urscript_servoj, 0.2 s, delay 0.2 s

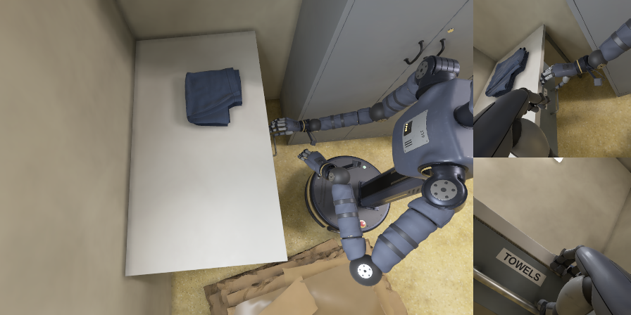R joints 3 4 -13 64 -9 33 13, 585 -108 744, 84 28 -47, 44 14 88, 55, tips 15 19 124, 21 90 125, 4 89 125, -13 80 122, -28 85 109. L joints 56 54 -78 131 48 -55 24, 404 92 902, 6 -1 -100, -57 82 -4, 96, tips 15 12 123, 21 -106 124, 4 -106 125, -12 -107 122, -28 -104 102. Torso joints 712. Base. Camera 640 502 2025, 8 -32 -94, -98 -19 -2
servoj([0.0575, 0.0629, -0.2235, 1.1182, -0.1554, 0.5827, 0.2219]) # right
rq_move(108) # right
set_thumb([0.015, 0.019, 0.124]) # right
set_index([0.021, 0.090, 0.125]) # right
set_middle([0.004, 0.089, 0.125]) # right
set_ring([-0.013, 0.080, 0.122]) # right
set_little([-0.028, 0.085, 0.109]) # right
servoj([0.9763, 0.9491, -1.3611, 2.2880, 0.8294, -0.9553, 0.4251]) # left
rq_move(0) # left
set_thumb([0.015, 0.012, 0.123]) # left
set_index([0.021, -0.106, 0.124]) # left
set_middle([0.004, -0.106, 0.125]) # left
set_ring([-0.012, -0.107, 0.122]) # left
set_little([-0.028, -0.104, 0.102]) # left
set_torso([0.712])
set_base([0.000, 0.000, 0.0000])

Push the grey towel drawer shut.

servoj([-0.0519, 0.0969, -0.2211, 1.2652, -0.1516, 0.5470, 0.2303]) # right
rq_move(0) # right
set_thumb([0.015, -0.014, 0.123]) # right
set_index([0.021, 0.108, 0.123]) # right
set_middle([0.004, 0.108, 0.125]) # right
set_ring([-0.013, 0.106, 0.122]) # right
set_little([-0.028, 0.105, 0.102]) # right
servoj([0.9759, 0.9495, -1.3611, 2.2899, 0.8276, -0.9561, 0.4265]) # left
set_base([0.000, 0.000, -0.0005])
